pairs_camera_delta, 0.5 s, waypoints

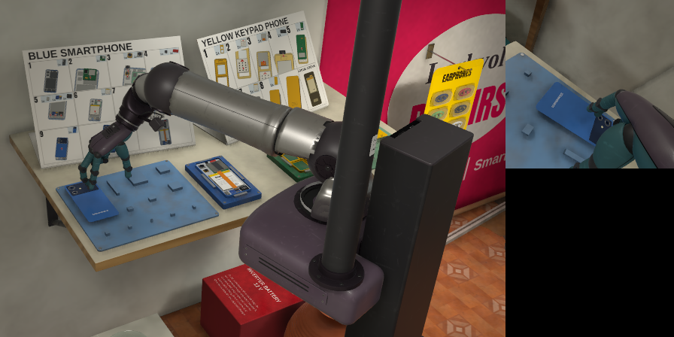R -347 22 1786, -7 85 52, -84 23 -49, 84, tips 15 -3 125, 23 96 127, 6 96 125, -10 40 66, -21 39 59. Base. Camera 1042, 7 -85 -53

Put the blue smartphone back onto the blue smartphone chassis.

position x=-46 y=+28 z=-11 rotation rx=+0.2 ry=+0.2 rz=+0.5 grip=-2 thumb thumb_x=+0 thumb_y=+0 thumb_z=+0 index index_x=+1 index_y=+4 index_z=-2 middle middle_x=+0 middle_y=+1 middle_z=+0 ring ring_x=+0 ring_y=+0 ring_z=+0 little little_x=+1 little_y=+0 little_z=+0
